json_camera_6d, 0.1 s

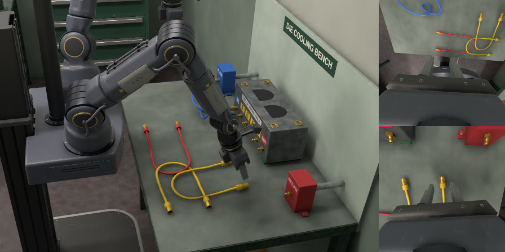R 167 146 1510, 29 72 63, 36 53 -77, 40. L -59 -298 1606, -3 83 56, 24 55 -80, 40. Base. Camera 1034, 3 -83 -56
{"right": {"position": [0.167, 0.146, 1.510], "rotation": [0.888, -0.447, 0.104, 0.356, 0.528, -0.771], "gripper": 0.040}, "left": {"position": [-0.059, -0.298, 1.606], "rotation": [0.969, -0.111, 0.219, 0.244, 0.546, -0.801], "gripper": 0.040}, "base": [0.000, 0.000, 0.000]}

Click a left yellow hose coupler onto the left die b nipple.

{"right": {"position": [0.166, 0.161, 1.520], "rotation": [0.888, -0.447, 0.104, 0.356, 0.528, -0.771], "gripper": 0.040}, "left": {"position": [-0.059, -0.298, 1.606], "rotation": [0.969, -0.111, 0.219, 0.244, 0.547, -0.801], "gripper": 0.040}, "base": [0.000, 0.000, 0.000]}
